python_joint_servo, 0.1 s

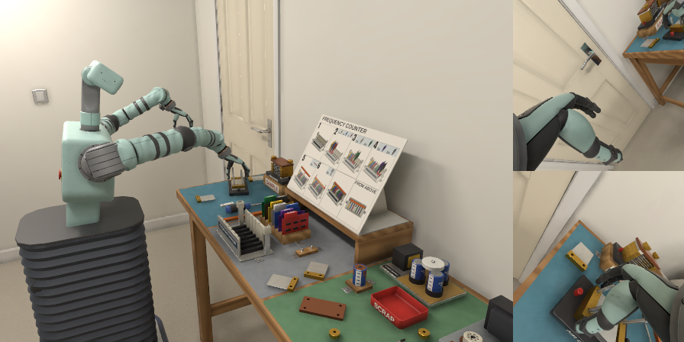R joints 110 1 -107 40 -120 79 -116, 631 83 44, -2 -4 -100, 95 -32 -1, 66, tips 13 0 104, 19 78 106, 3 78 105. L joints 27 83 10 85 114 -94 21, 504 527 193, 0 0 -100, -99 16 0, 66, tips 13 0 105, 18 -79 105, 3 -79 105. Torso joints 210. Base. Camera 47 -1483 658, 38 87 -33, 91 -41 -2
right.servo_j([1.915, 0.026, -1.862, 0.703, -2.099, 1.386, -2.030])
right.gripper.move(0.066)
right.move_thumb(0.013, 0.000, 0.104)
right.move_index(0.019, 0.078, 0.106)
right.move_middle(0.003, 0.078, 0.105)
left.servo_j([0.475, 1.452, 0.168, 1.488, 1.986, -1.638, 0.367])
left.gripper.move(0.066)
left.move_thumb(0.013, 0.000, 0.105)
left.move_index(0.018, -0.079, 0.105)
left.move_middle(0.003, -0.079, 0.105)
torso.move(0.210)
base.move(0.000, 0.000, 0.000)

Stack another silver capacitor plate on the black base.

right.gripper.move(0.067)
right.move_index(0.017, 0.079, 0.106)
right.move_middle(0.003, 0.079, 0.105)
